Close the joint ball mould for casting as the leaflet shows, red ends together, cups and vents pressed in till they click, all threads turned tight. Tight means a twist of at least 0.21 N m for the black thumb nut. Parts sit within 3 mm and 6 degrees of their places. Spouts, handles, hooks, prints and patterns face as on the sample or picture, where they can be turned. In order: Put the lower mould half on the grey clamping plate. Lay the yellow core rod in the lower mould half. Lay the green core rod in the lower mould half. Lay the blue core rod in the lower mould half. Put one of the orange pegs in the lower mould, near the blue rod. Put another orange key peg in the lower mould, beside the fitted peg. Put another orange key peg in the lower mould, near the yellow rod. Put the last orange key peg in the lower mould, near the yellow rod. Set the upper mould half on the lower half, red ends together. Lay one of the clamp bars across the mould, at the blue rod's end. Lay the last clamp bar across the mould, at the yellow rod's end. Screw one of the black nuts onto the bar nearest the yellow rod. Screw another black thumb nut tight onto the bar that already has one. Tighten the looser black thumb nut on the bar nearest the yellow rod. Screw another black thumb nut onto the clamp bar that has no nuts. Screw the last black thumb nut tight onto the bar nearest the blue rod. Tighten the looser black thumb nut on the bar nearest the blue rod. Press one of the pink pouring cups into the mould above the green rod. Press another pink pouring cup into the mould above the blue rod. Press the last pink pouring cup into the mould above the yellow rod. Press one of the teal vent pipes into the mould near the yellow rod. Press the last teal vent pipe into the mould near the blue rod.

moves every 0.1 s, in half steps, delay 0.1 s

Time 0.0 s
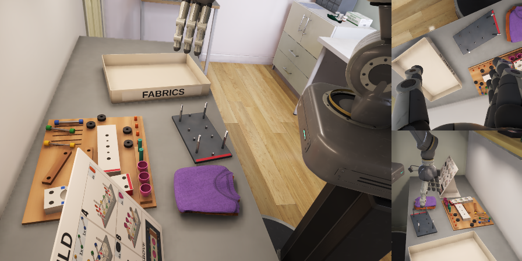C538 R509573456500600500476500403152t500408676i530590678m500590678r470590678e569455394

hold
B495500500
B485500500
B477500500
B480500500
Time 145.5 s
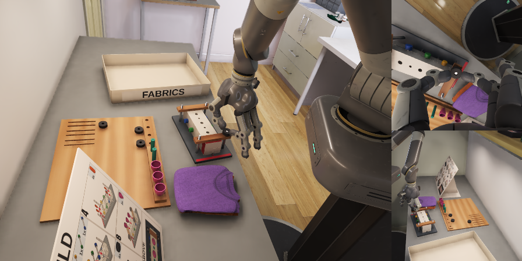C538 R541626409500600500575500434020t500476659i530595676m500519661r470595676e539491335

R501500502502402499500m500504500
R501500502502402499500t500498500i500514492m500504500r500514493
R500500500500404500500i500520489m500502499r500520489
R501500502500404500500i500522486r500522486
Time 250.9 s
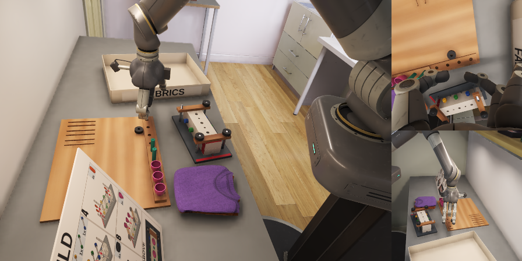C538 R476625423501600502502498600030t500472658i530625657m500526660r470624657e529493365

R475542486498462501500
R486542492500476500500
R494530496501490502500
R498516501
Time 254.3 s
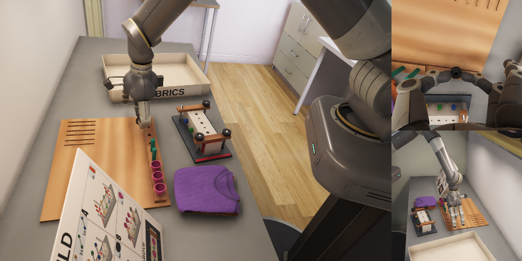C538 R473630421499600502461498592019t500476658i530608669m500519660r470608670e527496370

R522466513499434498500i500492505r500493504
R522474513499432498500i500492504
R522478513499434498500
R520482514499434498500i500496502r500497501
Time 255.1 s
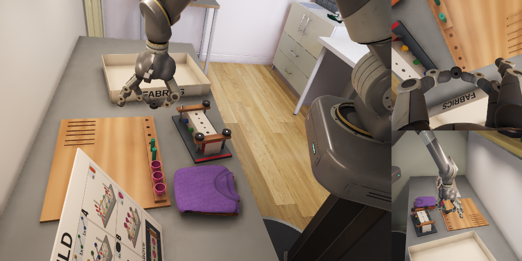C538 R482619426498600500401498513019t500476658i530594676m500519660r470598675e541481385

R522492513499434498500e519488523
R522490513500434500500
R519492512500432500500
R520494514500432500500
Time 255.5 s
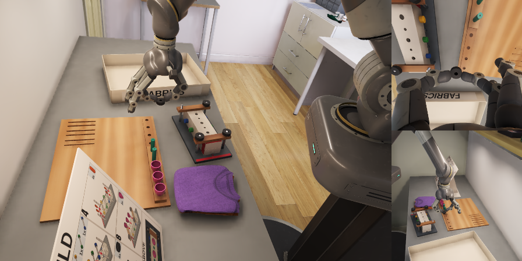C538 R487617429499600499407499462019t500476658i530594676m500519660r470595676e546478391

R520494514500434500500
R522494513502434499500
R521496511501432497500
R521498511499432498500
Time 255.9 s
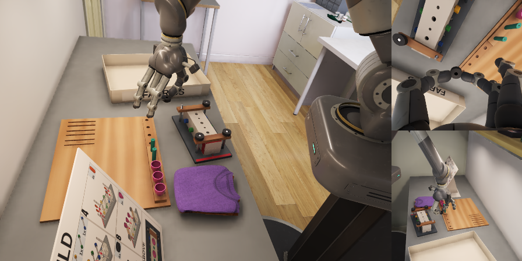C538 R492616432499600500439499421019t500476658i530594676m500519660r470595676e552476397

R522498513500434500500
R522498513500434500500
R521498511500434500500
R522500513500432500500
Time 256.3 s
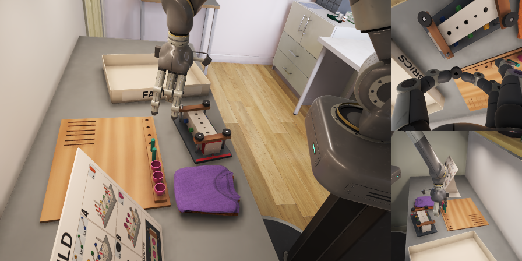C538 R497615435500600500487500401019t500476658i530594676m500519660r470595676e557475402

R522500513500432500500
R520500514500432500500
R519502512500436500500
R519506510500440500500
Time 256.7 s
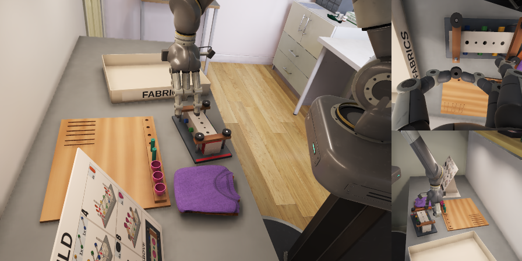C538 R501615438500600500539500408019t500476658i530594676m500519660r470595676e562474407

R516510509500450500500
R511518507500464500500e513510529
R506522504500478500500e510512532
R503520503e503512525
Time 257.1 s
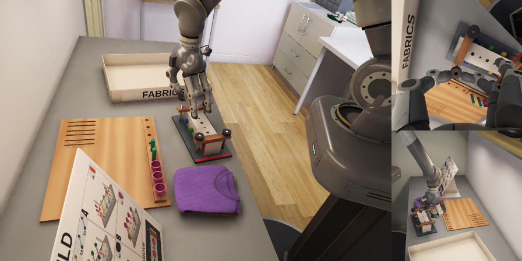C538 R505619439500600500568500426019t500476658i530594676m500519660r470595676e565475413

R500514500e499506513
hold
hold
hold
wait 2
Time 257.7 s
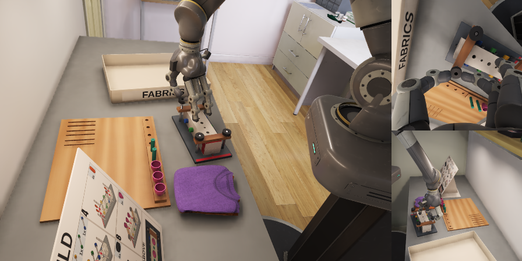C538 R505621440500600500569500427019t500476658i530594676m500519660r470595676e565477416

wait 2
R501506497500498500500
R500512496
R501516497
R500516500
R500512500
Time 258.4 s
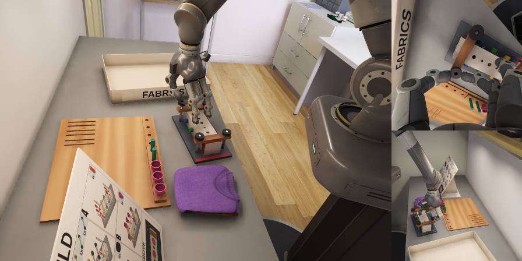C538 R505623439500600500569500428019t500476658i530594676m500519660r470595676e564478417

R500508500
R500504500
hold
hold
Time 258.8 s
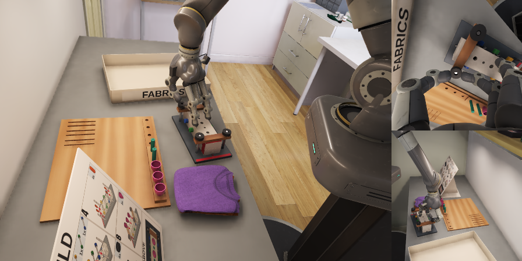C538 R505625439500600500569500428019t500476658i530594676m500519660r470595676e563479418

R500500500500516500500t500509496m500486493
R500500500500536500500
R500500500500564500500r500500501
R500500500500590500500
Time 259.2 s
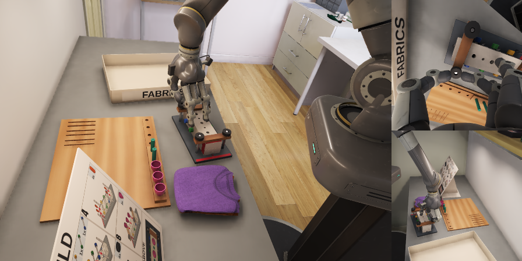C538 R505625439500600500554500416019t500476658i530594676m500519660r470595676e562479417

R500500500500600500500
R500500500500600500500
R500500500500600500500
R500500500500602500500
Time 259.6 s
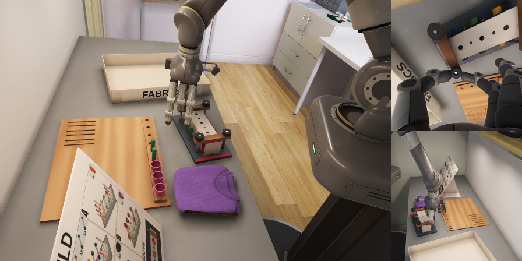C538 R504625439500600500481500402019t500477658i530594676m500519660r470595677e558478411

R500500500500602500500
R500500500500600500500
R500500500500600500500e475502462
R500500500500600500500
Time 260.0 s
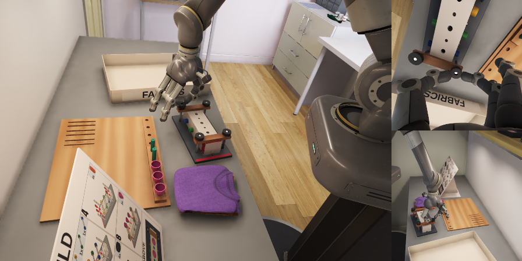C538 R504625439500600500417500444019t500477658i530594676m500519660r470595677e554478405

R500500500500600500500
R500502500500600500500
R500502500500600500500
R502500499500600500500
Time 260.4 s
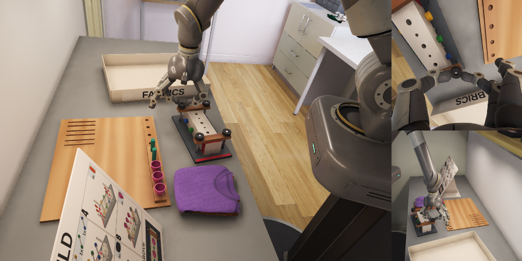C538 R504625440500600500402500519019t500477659i530594676m500519660r470595677e549479397

R502500499500600500500
R502502499500600500500
R502502499500602500500
R502500499500600500500
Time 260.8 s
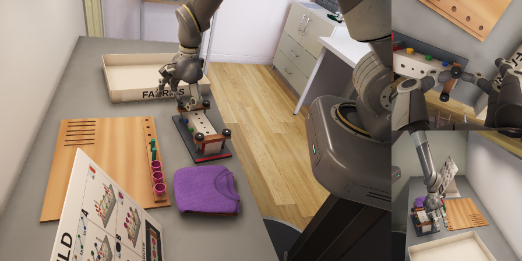C538 R504625440500600500444500583019t500477659i530594676m500519660r470595677e544480390

R502500499500600500500e471518458
R502502499500600500500
R501502497499600498500
R501500497499594498500
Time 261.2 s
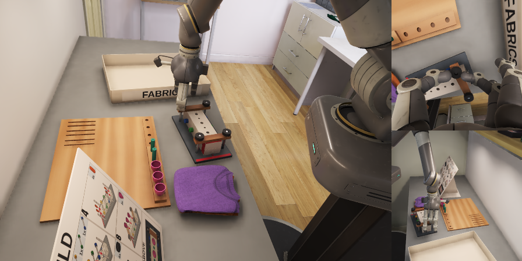C538 R505625440500600500519500598019t500477659i530594676m500519660r470595677e538484381

R500500500502558499500
hold
R500500500
hold
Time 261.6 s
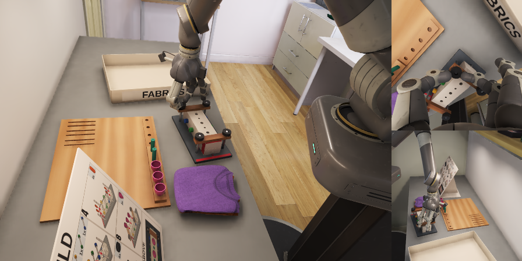C538 R505625440500600500552500585019t500477659i530594676m500519661r470595677e535487376

Rt500507496m500489494
R500500500500496500500t500502499m500496498
R500500500500484500500t500499500m500501500
R500500500500448500500t500497500m500502500
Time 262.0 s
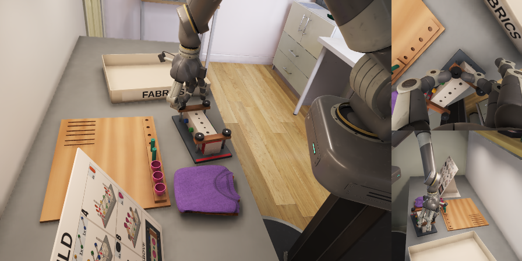C538 R505625440500600500549500587019t500477659i530594676m500519661r470595677e535487376

R498502501500412500500t500496500m500504500
R498500501500398500500i500504498m500505500r500504498
R498498501500396500500i500514493r500516491
R500500500500396500500t500500499i500522488r500518489
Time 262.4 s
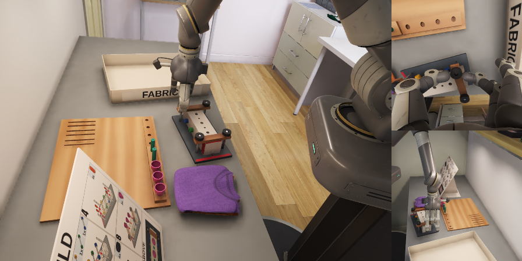C538 R504625440500600500485500599026t500474659i530596675m500523661r470596676e539483383

R500500500499396498500i500521488r500518489
R499500498499396498500i500514490r500516489
R499498498500396500500i500510492r500512491
R502500499500396500500i500507494r500508493
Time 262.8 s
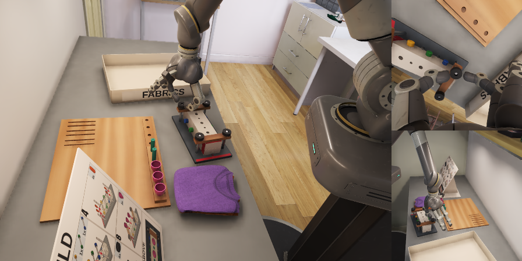C538 R504625440500600500418500557027t500474658i530618663m500524661r470619662e545480391

R500500500500396500500
R499500498498398501500
R501500497500398500500e520498529
R502500499500396500500
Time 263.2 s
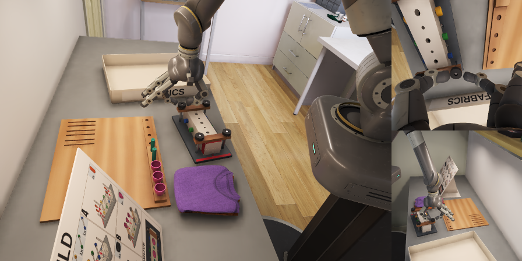C538 R504625439500600500402500480027t500474658i530624657m500524661r470624657e550478399

R499500498500396500500
R500500500500396500500
R502500499500396500500
R502500499500396500500
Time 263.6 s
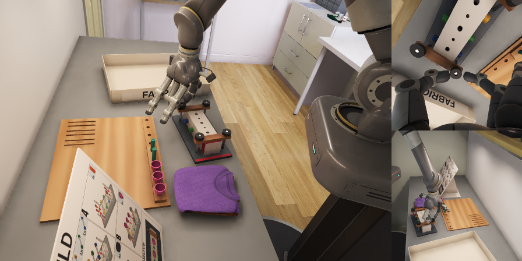C538 R504625439500600500447500415027t500474658i530624657m500524661r470624657e555478406

R502500499500398500500
R500500500500398500500e516502526
R501500502500396500500
R501500502500396500500
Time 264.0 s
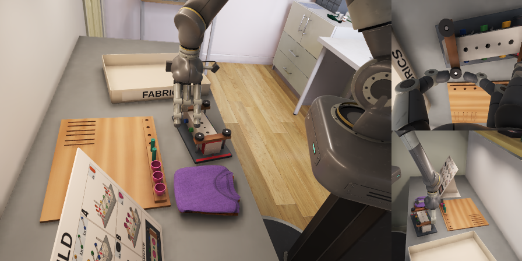C538 R505625439500600500525500403027t500474658i530624657m500524661r470624657e560478413

R503500501500404500500
R502500499500442500500
R499500498500480500500
hold
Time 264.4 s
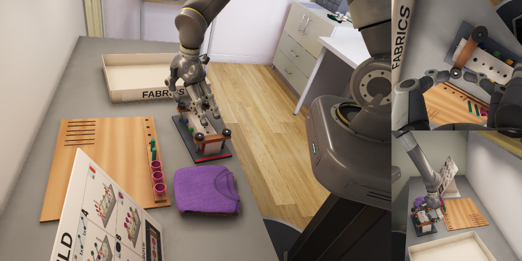C538 R505625439500600500573500432027t500474658i530624657m500524661r470624657e564479419

hold
Rt500504500m500495499
Rt500505500
Rm500494499
Rt500499500m500495500
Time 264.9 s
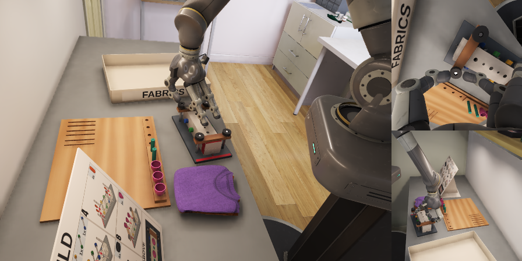C538 R505625439500600500573500432023t500475658i530624657m500521660r470624657e564479419

Rm500499500
Rt500502498i500498501m500496498r500498502
Rt500506497i500493505m500492496r500494505
Rt500510496i500493506m500487493r500493506
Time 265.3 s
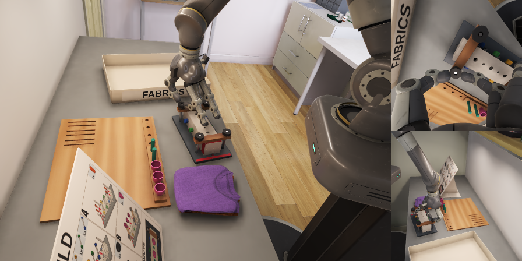C538 R505625439500600500573500432020t500475658i530624658m500519660r470624657e564479419

R500500500500508500500i500492506r500492506
R500500500500546500500i500492506m500486493r500492506
R500500500500586500500i500492506r500492506
R500500500500602500500i500492505r500492505
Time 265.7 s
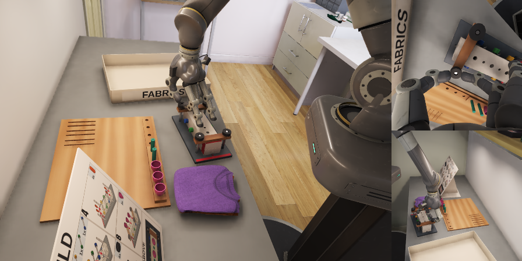C538 R505625439500600500562500421020t500476658i530615665m500519660r470616664e563479417

R500500500499606498500i500492505r500492505
R500500500499606498500i500492505r500492505
R500500500500606500500i500492505r500492505e476498464
R500500500500606500500i500492504r500492505
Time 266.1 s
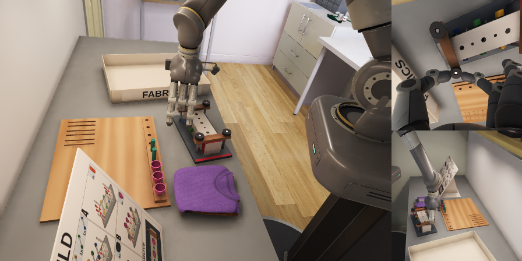C538 R504625439500600500486500401020t500476658i530606671m500519660r470606670e558478411

R500500500500604500500i500493504r500492504
R500500500500604500500
R500500500500606500500i500496502
R500500500500606500500r500497501
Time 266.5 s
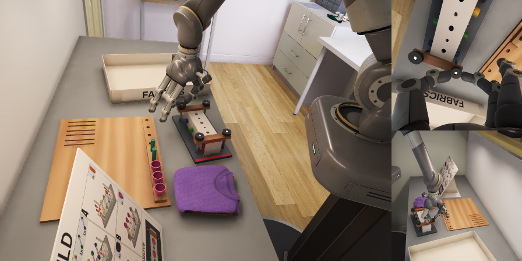C538 R504625439500600500418500443020t500476658i530598675m500519660r470597675e553478404

R500500500500604500500
R502500499500604500500
R502500499500606500500e474508459
R502500499500606500500
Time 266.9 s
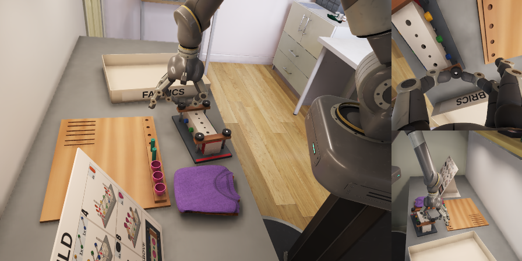C538 R504625440500600500402500521020t500476658i530595676m500519660r470594676e548479397

R500500500502604499500
R502500499502604499500
R502500499500606500500
R502502499500606500500
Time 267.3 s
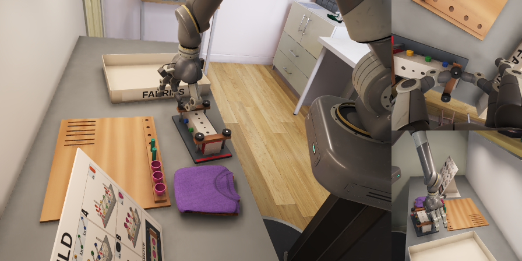C538 R504625440500600500448500586020t500476658i530595676m500519661r470594676e542481388

R502502499500604500500
R502500499500604500500
R501500497500598500500
R499500498502560499500
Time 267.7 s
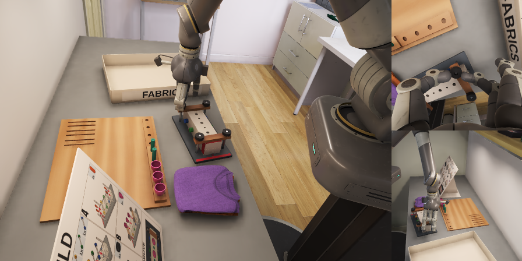C538 R505625440500600500527501596020t500476658i530595676m500519660r470594676e537485380

hold
R500500500500500500500
hold
Rt500507496m500489494
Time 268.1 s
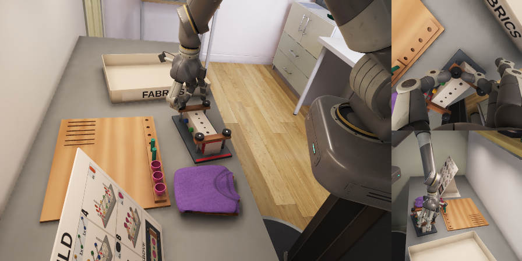C538 R505625440500600500552500585020t500476658i530595676m500519661r470594676e535487376

R500500500500494500500t500502499m500496498
R500500500500484500500t500499500m500501500
R500500500500448500500t500498500m500502500
R498500501500412500500t500496500m500504500
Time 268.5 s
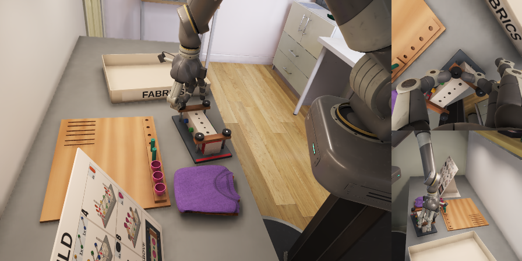C538 R505625440500600500547500588020t500476658i530595676m500520661r470594676e536486377

R498500501500398500500i500504498m500505500r500504498
R500500500500396500500t500498500i500516491m500503500r500515492
R500500500500396500500i500520488r500520489
R500500500500396500500t500501500i500519488r500520488
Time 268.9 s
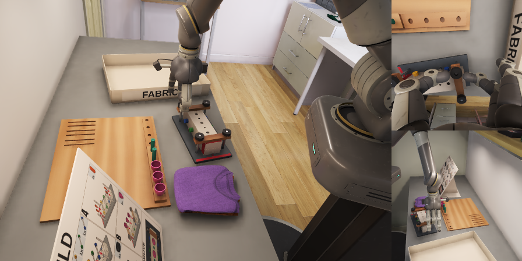C538 R504626440500600500475500597027t500473658i530599674m500524661r470598674e541482386

R497500499500396500500i500514490r500517488e518490530
R499500498500396500500i500511492r500511491
R499500498499396498500i500508494r500507494
R500498500500396500500
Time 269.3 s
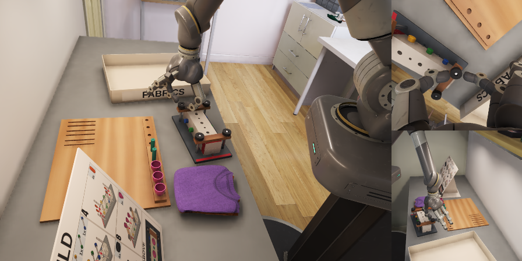C538 R504626439500600500413500549027t500474658i530620661m500524661r470621660e546480393

R500498500500398500500r500502498
R502500499500398500500
R501502497500396500500
R502500499500396500500i500500499
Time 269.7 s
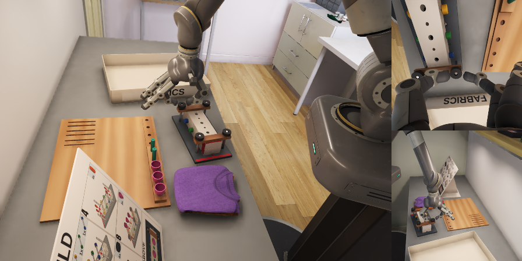C538 R504626439500600500404500470027t500474658i530624657m500524661r470624657e551478401

R502498499500396500500
R500500500500396500500i500501499
R500500500500398500500i500505496
R502500499500398500500i500505496
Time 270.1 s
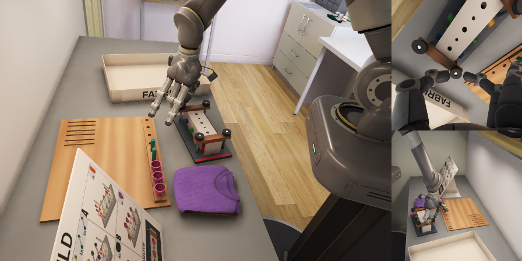C538 R504626439500600500456500410027t500474658i530621661m500524661r470624657e556478408

R502500499500396500500i500503497e518504525
R502500499500396500500
R500500500500396500500
R503500501500404500500i500503498
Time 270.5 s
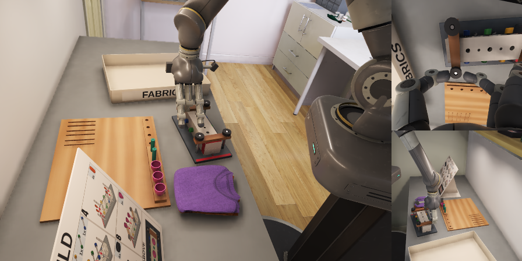C538 R505626439500600500535500406027t500474658i530623658m500524661r470624657e561478414

R501500502500442500500
R500500500500482500500i500502498
hold
hold
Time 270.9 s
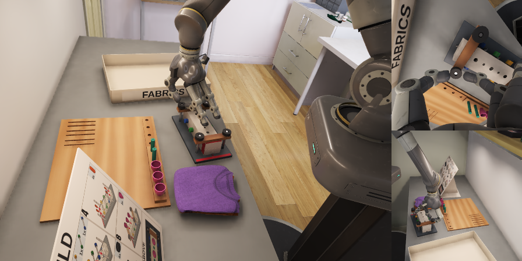C538 R505626439500600500573500432027t500474658i530625657m500524661r470624657e564479419

Rt500504500m500495500
Rt500505500m500494500
hold
Rt500499499m500494499
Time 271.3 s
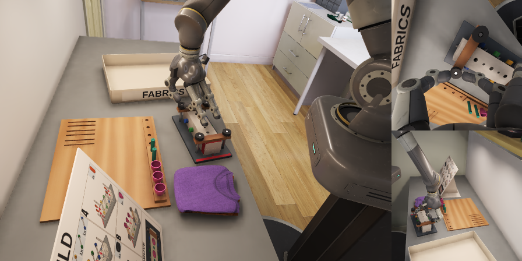C538 R505625439500600500573500432020t500476659i530625657m500520661r470624657e564479418

Rm500498499
Rt500503498i500498502m500495497r500498502
Rt500507497i500493506m500491495r500495505
Rt500509496m500487493r500493506
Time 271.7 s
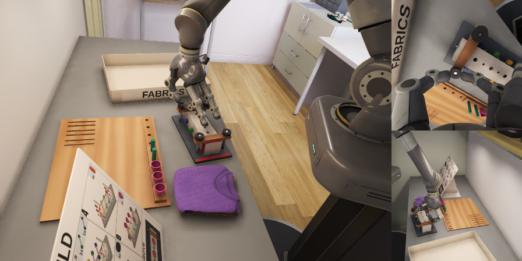C538 R505626439500600500573500431019t500475658i530624658m500518660r470624657e564479418

R500500500500506500500i500493506r500492506
R500500500500544500500t500510496i500492506m500485493r500492506
R497500499500586500500i500492506r500492506
R497500499500604500500i500492506m500485492r500492505
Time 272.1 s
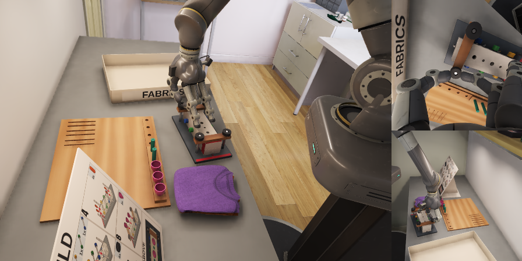C538 R505626439500600500555500416019t500476658i530615665m500518661r470615665e563479417

R497502499500606500500i500492505r500492505
R498502501498606501500t500509495r500492505
R498502501498604501500i500497502r500492505
R500502500500604500500i500496502r500492505e473500463
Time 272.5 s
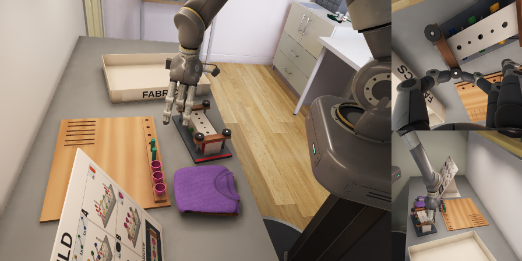C538 R504626439499600500476500403019t500476658i530606671m500518661r470606671e558478411

R500502500499606498500i500495503r500493504
R500502500499606498500i500497502
R500502500500606500500i500497502
R501502502500604500500
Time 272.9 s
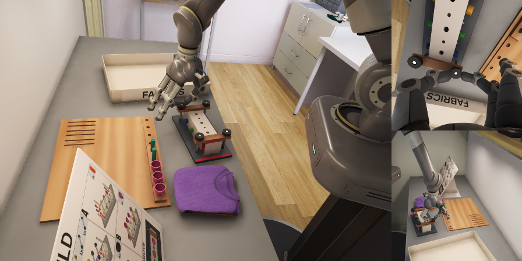C538 R504626439500600500412500452019t500476658i530603673m500518661r470598675e553478403

R501502502500604500500i500500499
R503502501500604500500
R503502501500604500500i500500499r500499500
R502502499500606500500i500496502
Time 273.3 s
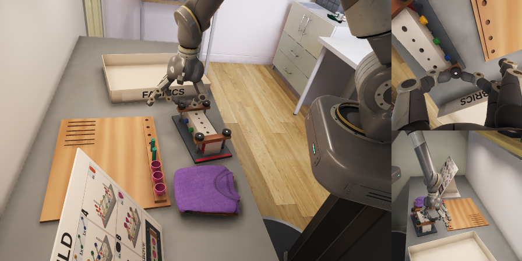C538 R504626440500600500405500530019t500476658i530602673m500518661r470598676e548479397

R502500499500606500500i500494503r500499500e471510458
R502500499500604500500i500494503r500498501
R502502499500604500500
R502502499500606500500
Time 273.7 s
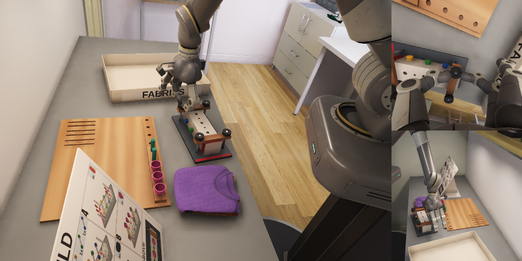C538 R504626440500600500457500590019t500476658i530596676m500518661r470596676e542481388

R502502499499606498500
R501502497499604498500
R501500497502596499500
R501500497502560499500
